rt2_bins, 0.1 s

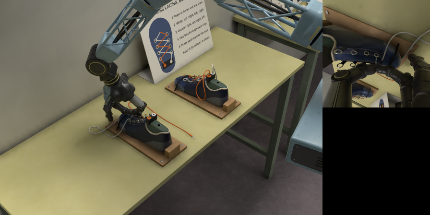R 783 4 76, -23 -27 -94, 96 6 -26, 0, tips 0 -11 158, 30 94 176, 0 8 161, -30 95 176. Base. Camera 60 969 1087, 41 -66 -63, -86 -52 -2

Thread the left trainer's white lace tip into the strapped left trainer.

0 128 130 127 128 128 128 255 128 128 128 128 128 128 128 128 128 128 128 128 128 128 128
